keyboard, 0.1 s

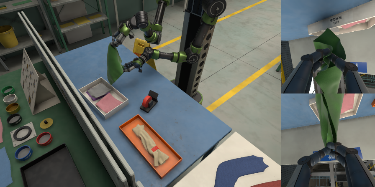R -196 584 1010, -69 60 -41, 51 0 -86, 0, tips 0 -2 142, 12 5 145, -12 5 145. L -152 795 1003, -91 28 -32, 27 -21 -94, 0, tips 0 5 146, 12 -4 147, -12 -4 147. Base. Camera 944, -2 72 69, 100 3 0

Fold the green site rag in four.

R> f1 w2 k3 L> d3 r2 s3 k2 e1 l1
